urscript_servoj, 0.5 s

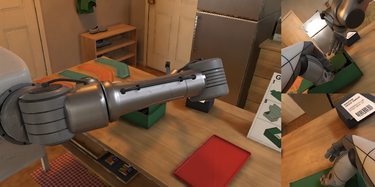R joints 85 46 -107 93 60 -16 141, 742 -25 99, -6 85 -52, 80 -27 -54, 46, tips 14 20 134, 25 82 135, 6 82 135, -11 82 131. L joints 30 3 -59 120 -32 -106 58, 528 -33 141, 41 3 -91, -91 -7 -41, 3, tips 17 -42 135, 25 -60 136, 6 -61 135, -11 -61 131. Torso joints 739. Base. Camera -106 -634 700, 67 55 -50, 65 -76 3
servoj([1.4784, 0.7955, -1.8690, 1.6188, 1.0408, -0.2716, 2.4530]) # right
rq_move(143) # right
set_thumb([0.014, 0.020, 0.134]) # right
set_index([0.025, 0.082, 0.135]) # right
set_middle([0.006, 0.082, 0.135]) # right
set_ring([-0.011, 0.082, 0.131]) # right
servoj([0.5310, 0.0521, -1.0221, 2.0899, -0.5580, -1.8583, 1.0037]) # left
rq_move(249) # left
set_thumb([0.017, -0.042, 0.135]) # left
set_index([0.025, -0.060, 0.136]) # left
set_middle([0.006, -0.061, 0.135]) # left
set_ring([-0.011, -0.061, 0.131]) # left
set_torso([0.739])
set_base([0.000, 0.000, 0.0000])

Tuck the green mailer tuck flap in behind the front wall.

set_thumb([0.013, 0.020, 0.134]) # right
set_index([0.025, 0.081, 0.135]) # right
servoj([0.5279, 0.0753, -1.0468, 2.0796, -0.6030, -1.8158, 1.0280]) # left
rq_move(255) # left
set_thumb([0.019, -0.062, 0.128]) # left
set_index([0.023, -0.045, 0.132]) # left
set_middle([0.006, -0.052, 0.133]) # left
set_ring([-0.011, -0.056, 0.131]) # left
set_base([0.000, 0.000, -0.0004])
